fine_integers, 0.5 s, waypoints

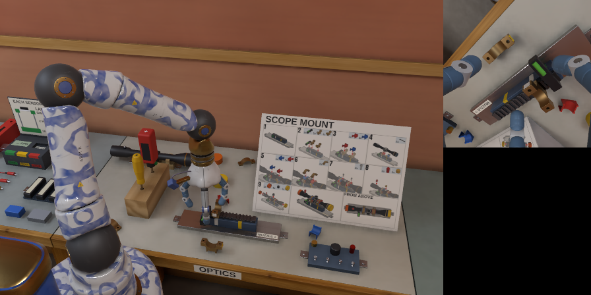R 325 -175 127, -7 -2 -100, 96 28 -7, 82, tips 0 -49 147, 42 24 147, -43 25 147. Base. Camera -489 -423 915, 80 20 -57, 22 -98 -3
32530,-17484,12652,-18576,-24779,920,8222,0,-4917,14657,4225,2425,14673,-4279,2479,14737,0,0,0

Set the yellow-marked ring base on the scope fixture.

28013,-19439,8662,-21603,-20709,2030,8220,0,-4917,14659,4264,2432,14675,-4272,2487,14721,-21,3,-2
